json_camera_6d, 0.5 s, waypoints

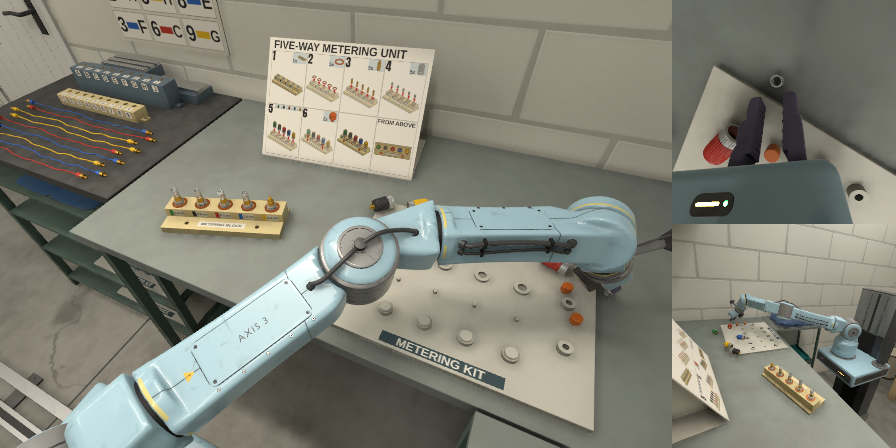R 468 102 642, 59 46 66, 26 67 -70, 19. Base. Camera 599, -5 -71 -70
{"arm": {"position": [0.468, 0.102, 0.642], "rotation": [0.765, -0.582, -0.276, 0.257, 0.669, -0.698], "gripper": 0.019}, "base": [0.000, 0.000, 0.000]}

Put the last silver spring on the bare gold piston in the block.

{"arm": {"position": [0.492, 0.119, 0.668], "rotation": [0.763, -0.585, -0.276, 0.259, 0.668, -0.698], "gripper": 0.019}, "base": [0.000, 0.000, 0.000]}
